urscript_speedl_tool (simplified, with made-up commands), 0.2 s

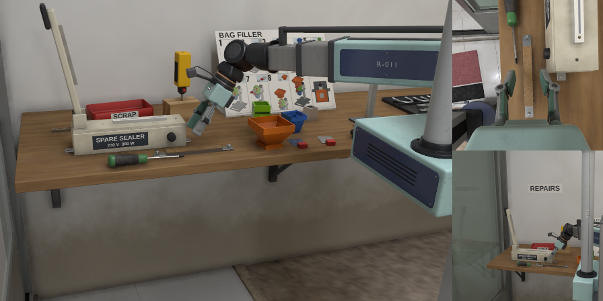R -70 460 1312, -52 84 -17, -32 0 95, 46. Base. Camera 1296, 1 37 93, 100 -3 0

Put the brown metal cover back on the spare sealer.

speedl(in_tool([-0.061, 0.000, 0.093, 0.02, -0.02, 0.02]), a=5)
rq_move(132)
set_base([0.000, 0.000, 0.00])
